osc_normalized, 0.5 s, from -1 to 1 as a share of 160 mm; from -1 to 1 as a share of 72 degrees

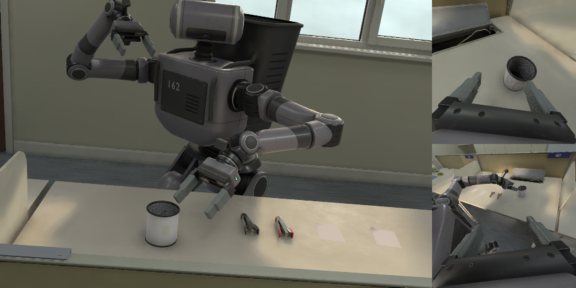R 314 -51 360, 19 84 -51, 98 -20 2, 94. L 543 473 94, 81 1 -58, 0 -100 -2, 94. Camera 1315 1185 612, -72 -62 -33, -68 73 10

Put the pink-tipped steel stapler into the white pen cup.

[0.000, 0.000, 0.000, 0.000, 0.000, 0.000, -1.00, 0.043, -0.228, -0.198, -0.004, -0.004, 0.007, -1.00]
